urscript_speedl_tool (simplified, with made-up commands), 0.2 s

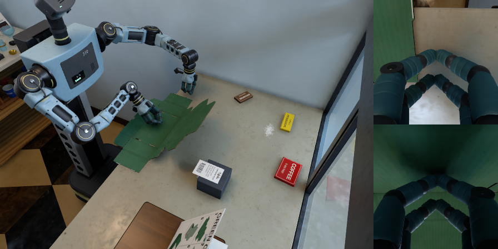R -147 995 944, 60 74 -30, 45 -1 89, 0, tips 18 -3 130, 19 8 130, -19 6 130, -19 -5 130. L 12 993 1188, -2 100 -3, 45 4 89, 0, tips 19 6 131, 19 -6 132, -19 -8 131, -19 5 131. Base. Camera 1024, 0 73 68, 100 0 0

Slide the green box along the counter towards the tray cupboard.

right: speedl(in_tool([-0.026, -0.083, -0.025, 0.00, 0.00, 0.00]), a=5)
right: rq_move(255)
right: set_thumb([0.000, 0.000, 0.000])
right: set_index([0.000, 0.000, 0.000])
right: set_middle([0.000, 0.000, 0.000])
right: set_ring([0.000, 0.000, 0.000])
left: speedl(in_tool([0.000, -0.020, 0.048, 0.00, 0.00, 0.00]), a=5)
left: rq_move(255)
left: set_thumb([0.000, 0.000, 0.000])
left: set_index([0.000, -0.006, -0.003])
left: set_middle([0.000, 0.000, 0.000])
left: set_ring([0.000, 0.000, 0.000])
set_base([0.000, 0.000, 0.00])
